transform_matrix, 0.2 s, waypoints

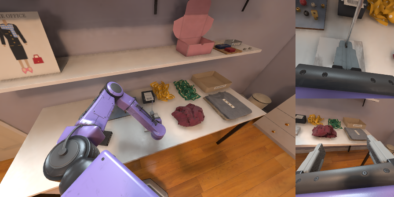R 317 -460 1159, 84 53 -12, 53 -76 38, 94. L 508 270 899, 63 59 -50, 68 -73 0, 3. Head 34 45. Camera 118 46 1547, 59 40 -71, 56 -83 0
right matrix: -0.111 0.532 0.840 0.317 0.385 -0.756 0.529 -0.460 0.916 0.382 -0.121 1.159; gripper: 0.094
left matrix: 0.367 0.682 0.633 0.508 0.340 -0.731 0.591 0.270 0.866 -0.002 -0.500 0.899; gripper: 0.003
head: 0.593 0.785

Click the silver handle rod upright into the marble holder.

right matrix: -0.112 0.532 0.839 0.317 0.385 -0.755 0.530 -0.460 0.916 0.383 -0.121 1.159
left matrix: 0.365 0.683 0.633 0.507 0.340 -0.731 0.592 0.269 0.866 -0.001 -0.499 0.896; gripper: 0.000
